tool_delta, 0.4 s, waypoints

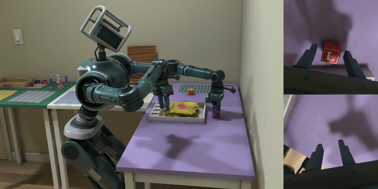R 83 561 1526, 10 99 8, 55 1 -83, 35. L 382 688 1748, 0 100 1, -46 0 -89, 61. Base. Camera 1497, -1 31 95, 100 5 0

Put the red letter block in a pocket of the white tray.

R500500500500500500500 L500500500500500500449 B500500500
